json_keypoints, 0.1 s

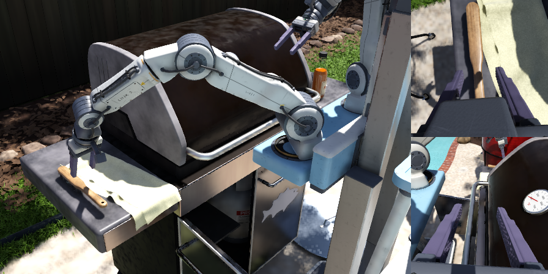R 531 -80 1212, 0 89 -45, 100 0 1, 54. L 703 615 977, 41 -2 -91, 0 -100 2, 49. Camera -244 1031 1673, 62 -59 -52, -69 -72 0
{"right": {"points": [530.8, -187.3, 1265.6, 493.8, -80.2, 1211.4, 567.8, -80.0, 1211.9]}, "left": {"points": [654.1, 616.9, 1087.1, 702.9, 580.4, 978.0, 702.8, 649.8, 976.8]}}

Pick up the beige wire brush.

{"right": {"points": [530.5, -187.3, 1265.0, 493.3, -80.2, 1210.9, 567.3, -80.0, 1211.1]}, "left": {"points": [657.9, 620.6, 1083.4, 708.6, 585.0, 974.9, 708.5, 654.4, 974.2]}}
